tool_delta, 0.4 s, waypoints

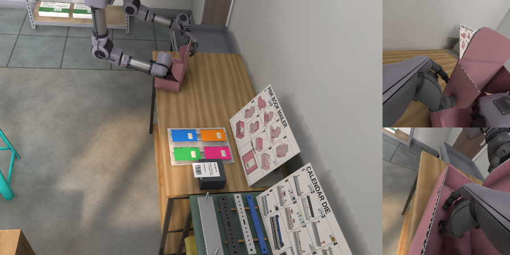R 24 1223 1500, 0 100 -1, 36 1 93, 12, tips 16 31 122, 23 72 124, 5 43 71, -11 40 62, -27 38 56. L 134 1112 1594, -25 57 -78, -95 0 31, 16, tips 15 -24 124, 22 -68 124, 5 -43 71, -11 -40 63, -27 -38 57. Base. Camera 2039, 10 73 67, 99 -14 0

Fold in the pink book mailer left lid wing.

R504494510504500500542t499469502i502525500m500500504r500500504l500500503 L501501503500500500484t501490499i500507499m500500499r500500499l500500499 B500500500
